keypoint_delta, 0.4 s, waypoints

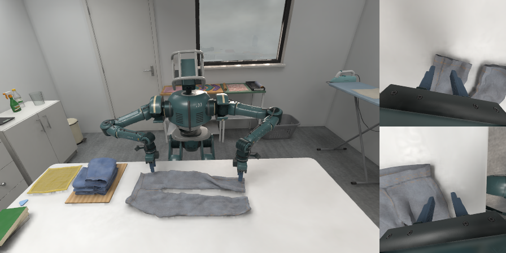R -255 755 914, 0 100 0, 1 0 100, 40. L 253 752 811, 0 100 1, -15 1 -99, 38. Base. Camera 803, -2 46 89, 100 4 0

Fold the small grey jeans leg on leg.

R500529495500501500501501500 L500532502 B500500500
